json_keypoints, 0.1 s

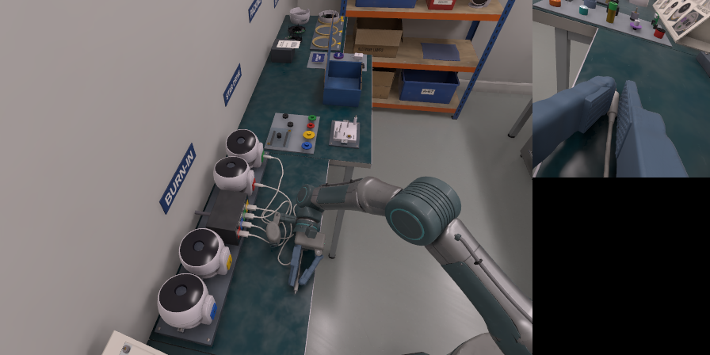R 578 -71 18, -12 94 -31, 99 12 0, 8. Base. Camera 463 276 866, 30 -59 -75, -92 -39 -6
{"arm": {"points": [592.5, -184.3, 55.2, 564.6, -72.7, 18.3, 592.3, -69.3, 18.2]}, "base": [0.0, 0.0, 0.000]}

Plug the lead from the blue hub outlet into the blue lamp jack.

{"arm": {"points": [593.1, -183.8, 53.9, 569.1, -72.0, 16.2, 589.0, -69.6, 16.1]}}
